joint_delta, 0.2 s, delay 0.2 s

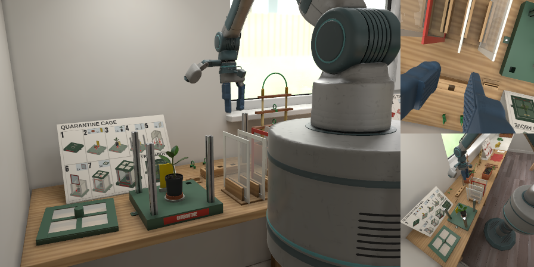R joints -21 44 89 0 52 -2, 589 213 301, -8 -2 -100, -38 92 1, 33. Torso joints 344. Base. Camera -646 294 477, 98 3 -21, 2 -100 -3

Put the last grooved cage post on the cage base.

R559606299497578430500
